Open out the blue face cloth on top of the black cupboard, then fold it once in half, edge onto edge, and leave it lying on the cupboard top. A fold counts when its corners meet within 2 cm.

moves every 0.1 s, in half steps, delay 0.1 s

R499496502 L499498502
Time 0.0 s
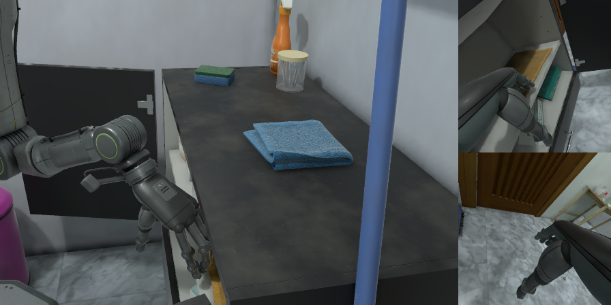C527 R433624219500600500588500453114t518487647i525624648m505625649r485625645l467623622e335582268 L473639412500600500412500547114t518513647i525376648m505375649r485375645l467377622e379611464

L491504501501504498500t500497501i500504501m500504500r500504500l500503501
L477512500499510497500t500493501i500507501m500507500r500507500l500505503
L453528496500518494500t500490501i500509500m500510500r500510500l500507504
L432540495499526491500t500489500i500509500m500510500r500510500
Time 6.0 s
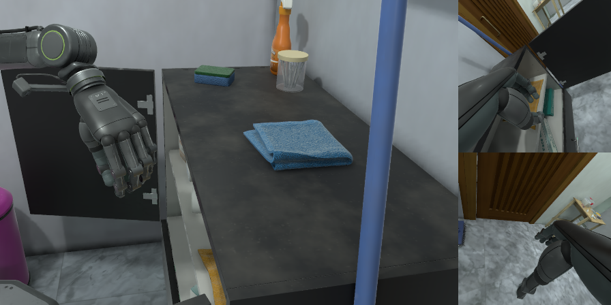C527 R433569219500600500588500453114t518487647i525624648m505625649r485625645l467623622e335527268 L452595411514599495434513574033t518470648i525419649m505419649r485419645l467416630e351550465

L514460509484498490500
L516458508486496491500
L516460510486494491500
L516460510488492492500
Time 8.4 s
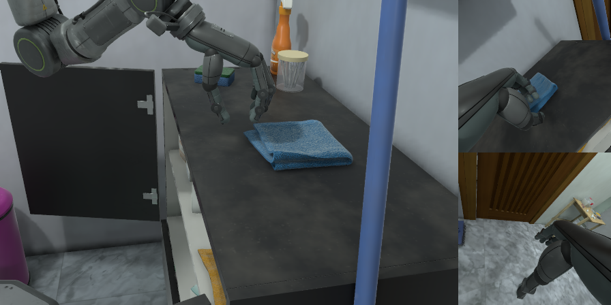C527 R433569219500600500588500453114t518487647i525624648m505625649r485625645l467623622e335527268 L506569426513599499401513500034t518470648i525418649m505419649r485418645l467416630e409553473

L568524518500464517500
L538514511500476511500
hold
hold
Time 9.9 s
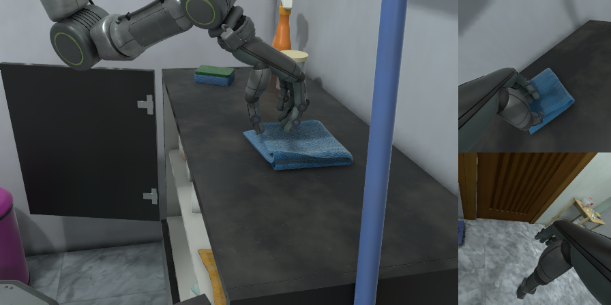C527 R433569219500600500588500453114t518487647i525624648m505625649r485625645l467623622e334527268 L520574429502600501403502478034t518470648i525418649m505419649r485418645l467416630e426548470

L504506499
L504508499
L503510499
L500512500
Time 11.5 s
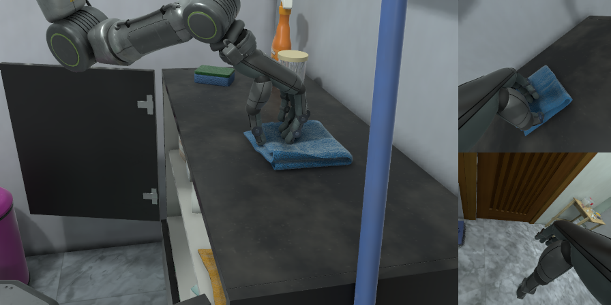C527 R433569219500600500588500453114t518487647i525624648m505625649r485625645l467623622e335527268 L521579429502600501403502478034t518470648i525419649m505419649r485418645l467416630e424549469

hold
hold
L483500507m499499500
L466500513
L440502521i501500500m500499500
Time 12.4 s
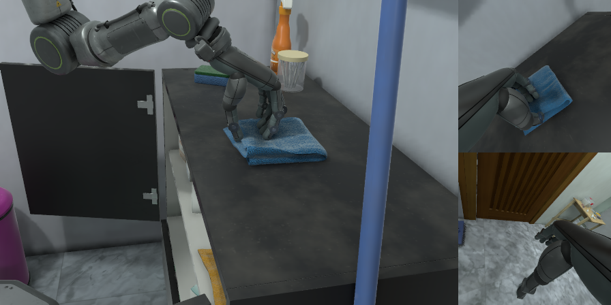C527 R433569219500600500588500453114t518487647i525624648m505625649r485625645l467623622e334527268 L508579433503600501403503478035t518470648i526418649m505418649r485418645l467416630e412552473

L406500532
L425502526m500501500
L445502519i499501500
L468500512
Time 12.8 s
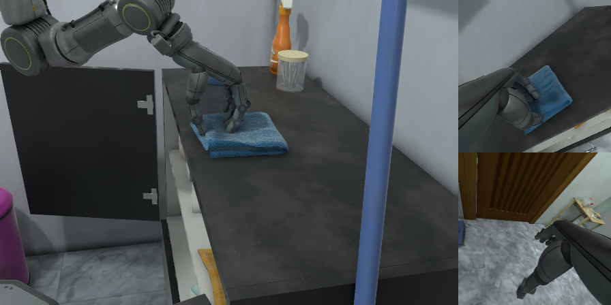C527 R433569219500600500588500453114t518487647i525624648m505625649r485625645l467623622e335527268 L494579437503600501403503478035t518470648i526418649m504418649r485418645l467416630e396554476

L485500507i499501501
hold
hold
hold
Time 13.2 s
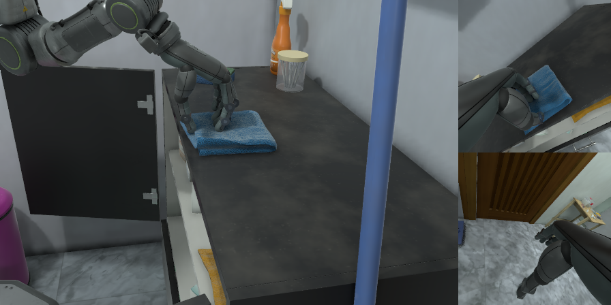C527 R433569219500600500588500453114t518487647i525624648m505625649r485625645l467623622e335527268 L488579439502600501403502478034t518470648i524419650m504418649r485418645l467416630e392554477

L499500502t500498500i500503500m500502500r500502500l500502500
Lt500494500i501507500m500505500r500505500l500505500
Ll500505500
Lt500494500i500507500m500505500r500505500l500505500
Lt500495500i500507499m500505500r500505500l500506500
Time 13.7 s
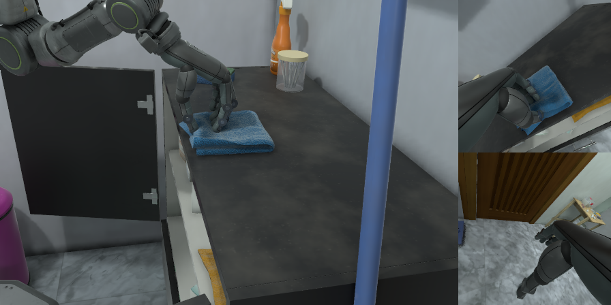C527 R433569219500600500588500453114t518487647i525624648m505625649r485625645l467623622e335527268 L488579439502600501403502478024t518466648i525425650m505423649r485423645l467421630e393554477

Lt500495500i500508499m500505500r500505500l501506500
Lt500494499i500508499m500505500r500505500l501506500
Lt500493500m500505500r500505500l500505500
Lt500493499i500507499m500506499r500505500l500505500
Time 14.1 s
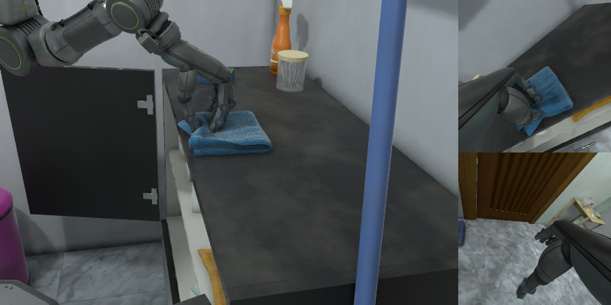C527 R433569219500600500588500453114t518487647i525624648m505625649r485625645l467623622e335527268 L488579439502600501403502478015t518462649i525431650m505428649r485429645l467428630e393554477

Lt500498499i500507499m500506499r500505500l500505500
Li500502500m500506500r500505500l500505500
Li499501499m500506500r500506500l500505500
Lt500496499m500506499r500506500l500506500
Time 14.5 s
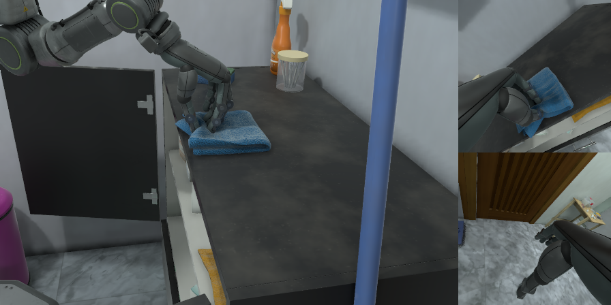C527 R433569219500600500588500453114t518487647i525624648m505625649r485625645l467623622e335527268 L488579439502600501403502478012t518463649i525434650m504433650r485435645l467435630e393554477

Lm500507499r500506500
Lm500507499r500505500
Lm501504499
Lt501484496i500507498m501504497r500501499
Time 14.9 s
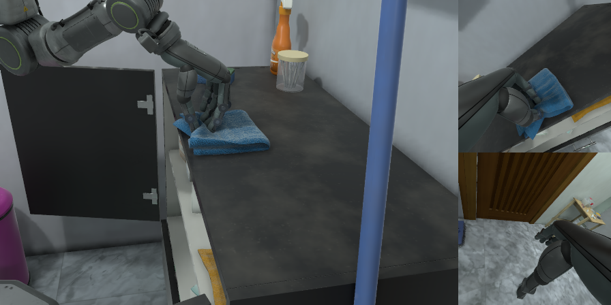C527 R433569219500600500588500453114t518487647i525624648m505625649r485625645l467623622e335527268 L488579439502600501403502478011t518464649i525434649m504437651r485442645l467440630e393554477

Lt502473491i500513495m501507495
L499500502t503465486i499517493m501510494
L499492502t503468487m501510495
L501480503
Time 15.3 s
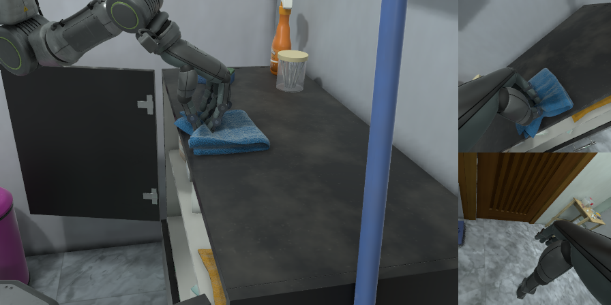C527 R433569219500600500588500453114t518487647i525624648m505625649r485625645l467623622e335527268 L488579439502600501403502478005t519458648i525435649m505437649r485442644l467440630e393554477

L503460503
L505448504t503469487m500511495
L503458503
L501476503i499517493
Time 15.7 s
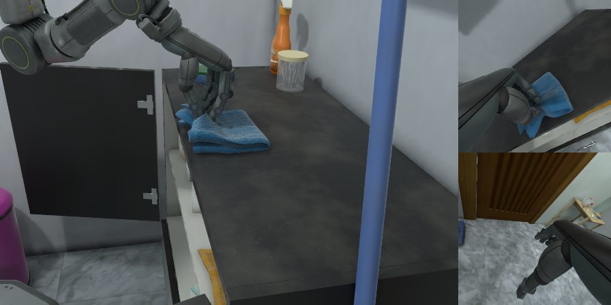C527 R433569219500600500588500453114t518487647i525624648m505625649r485625645l467623622e335527268 L489573439502600501403502478004t519458648i525435649m504437650r485442644l467440630e396554478

hold
Lm502511495
hold
hold
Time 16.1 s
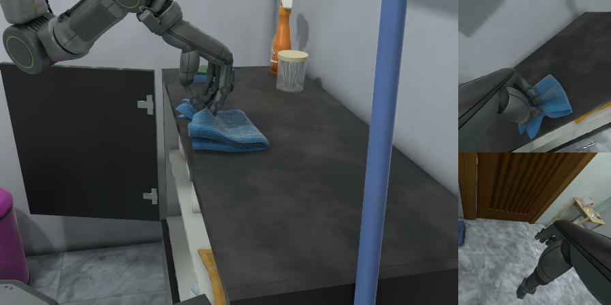C527 R433569219500600500588500453114t518487647i525624648m505625649r485625645l467623622e335527268 L489571439502600501403502478004t519458648i525435649m504437650r485442644l467440630e398554478

hold
Lt502475491i499513495m501509496
Lt501482495i499510497m500508497
Lt500486496i499508497m500507497
L499498502t500488497i499508498m500507498
L499492502t500489497i499507498m501506498
L499486502t500491498i499506499
L499480502
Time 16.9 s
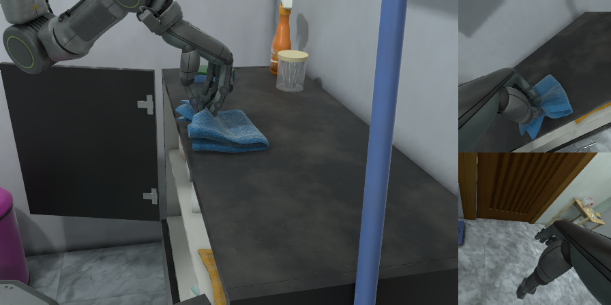C527 R433569219500600500588500453114t518487647i525624648m505625649r485625645l467623622e335527268 L489571439502600501403502478006t519460649i525435650m504438651r485442644l467440630e398554479

L499480502t499491498
Lt499491498i500505498
hold
Lt499492498
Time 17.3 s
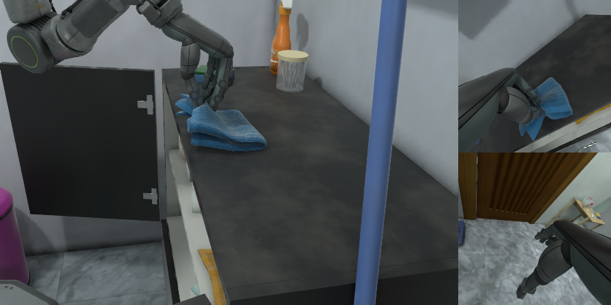C527 R433569219500600500588500453114t518487647i525624648m505625649r485625645l467623622e335527268 L489568439502600501403502478006t519460649i525436650m505438651r485442644l467440630e400553479

Lm500505498
L499498502
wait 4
L499498502
hold
hold
L497514501t500485496i499508498m501506497
L495532502t501475492i499513496m501509496
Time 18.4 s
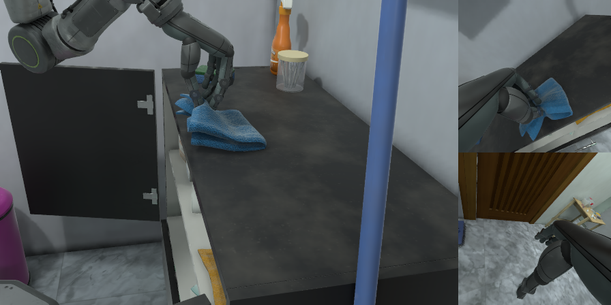C527 R433569219500600500588500453114t518487647i525624648m505625649r485625645l467623622e335527268 L489568439502600501403502478006t519461649i525436650m504438651r485442644l467440630e401553479

L495546502t503465486i498518492m501512494
L495548502t503464485i498519492m501513494
L497544501t503464485
L497536501
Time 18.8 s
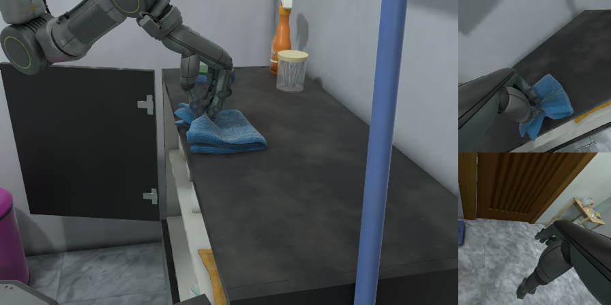C527 R433569219500600500588500453114t518487647i525624648m505625649r485625645l467623622e335527268 L489574439501600501403502478003t518458649i524436650m503439651r485442644l467440630e396554478

L497522501t503476490i501510495m502504496r500494501l499494501
Lt501497497i502491500m501488500r500488501l499486501
Lt500512499i501484500m501476501r500477501l500477500
Lt499516500i500482499m501482499r500481500
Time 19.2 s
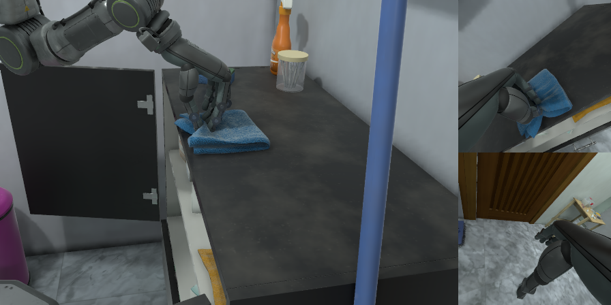C527 R433569219500600500588500453114t518487647i525624648m505625649r485625645l467623622e335527268 L489579439502600501403502478005t519457648i525433650m504435650r485436645l466433631e393554477

Lt499516501i500485499m501486498l502491499
Lt500506500i500490498m501492497r500495499l501495499
Lt500501500i500494499
L499500502t500499500m500497500
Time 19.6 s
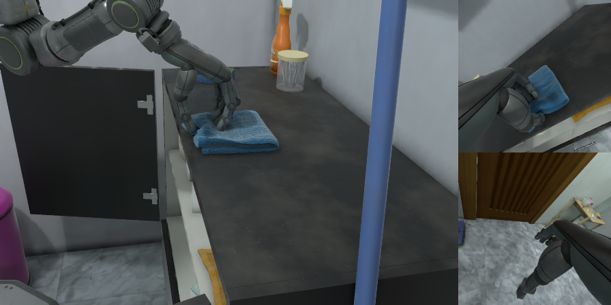C527 R433569219500600500588500453114t518487647i525624648m505625649r485625645l467623622e335527268 L489579439502600501403502478041t518473648i525415648m505415648r485417645l468416630e393554477

Lt500499500i500499501m500499501
Li500500501m500501501
Li500502501m500502501
Li500502501m500502501
Li500503500m499503500
Li500503500m499503500
hold
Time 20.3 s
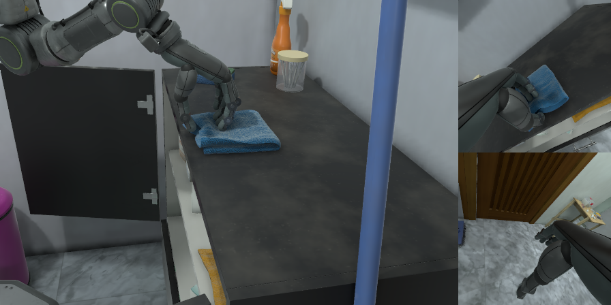C527 R433569219500600500588500453114t518487647i525624648m505625649r485625645l467623622e335527268 L489579439502600501403502478040t518472648i525415649m505415649r485416644l467413630e393554477

Li500502500m500502500
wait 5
L499488502
L499476502
L499462502m501501501
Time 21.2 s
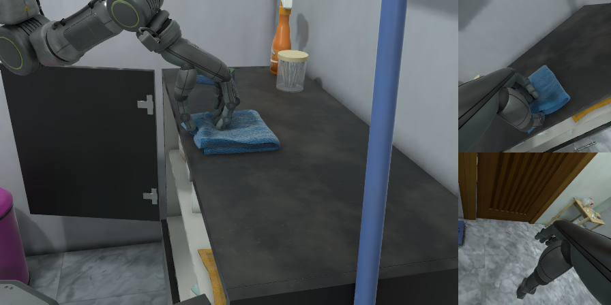C527 R433569219500600500588500453114t518487647i525624648m505625649r485625645l467623622e335527268 L489578439502600501403502478038t518472648i525417649m504417649r485416644l467413630e393554477

L499456502m501500500
L499466502
Lm500499500
hold
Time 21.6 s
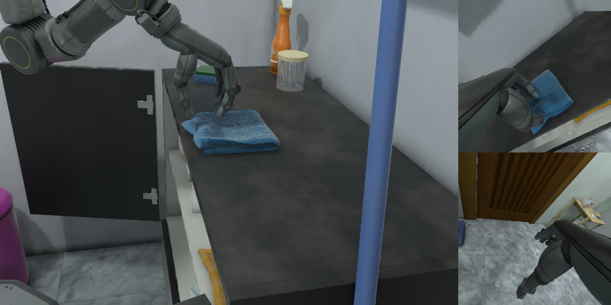C527 R433569219500600500588500453114t518487647i525624648m505625649r485625645l467623622e335527268 L489572439502600500403502478037t518472648i525417649m505417649r485416644l467413630e397554478

hold
L502506488t500499500i500501500m499502500r500501500l500502500
L507514475t500496500i500504500m500505500r500504500l500505500
L508520465m500504500
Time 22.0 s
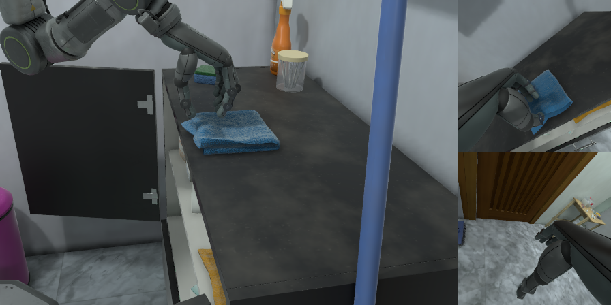C527 R433569219500600500588500453114t518487647i525624648m505625649r485625645l467623622e335527268 L489572439502600501403502478037t518472648i525417649m505417649r485416644l467414630e397554478

L506518466t500497500i500502500m500501500r500503500
L504512478t501489498i500506499m500503499
L501504490498500499500t500499500i500501500m500501500
Lt500496499i500503499m500502499
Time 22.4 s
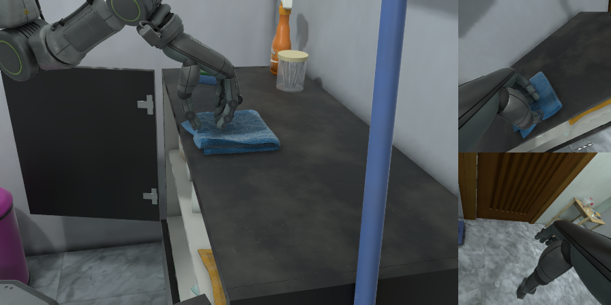C527 R433569219500600500588500453114t518487647i525624648m505625649r485625645l467623622e335527268 L490575433502600501403502478023t519463647i525423649m505422649r485420644l467418630e396555470

Lt499504501i500498500m500499500
hold
L499500502
L499504502
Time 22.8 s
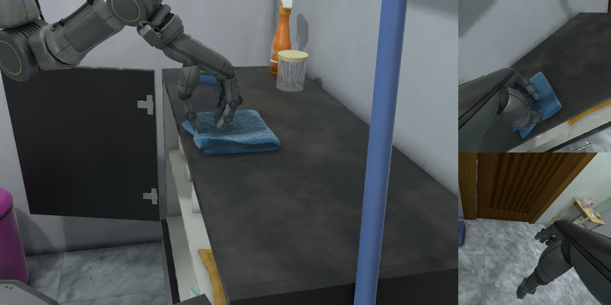C527 R433569219500600500588500453114t518487647i525624648m505625649r485625645l467623622e335527268 L490575433502600500403502478027t518466648i525422649m505422649r485420644l467418630e396555470

L499508504t500501500
L497510503
L497510503
L499510502
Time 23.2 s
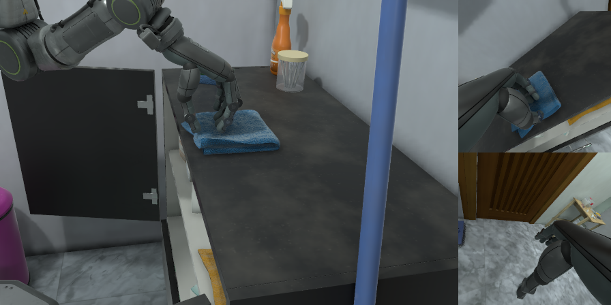C527 R433569219500600500588500453114t518487647i525624648m505625649r485625645l467623622e335527268 L490577433502600500403502478028t518467648i525422649m505421649r485420644l467418630e395555470

L499512502
L499512502
L499512502
L499512502
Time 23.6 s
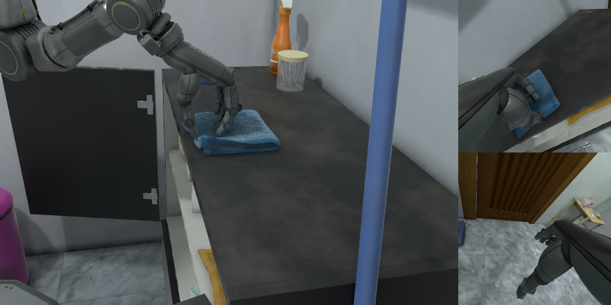C527 R433569219500600500588500453114t518487647i525624648m505625649r485625645l467623622e335527268 L490579433502600500403502478028t518467648i525422649m505422649r485420644l467418630e394555470

L499512502
L499512502i500499501
L499498502m500499501
hold
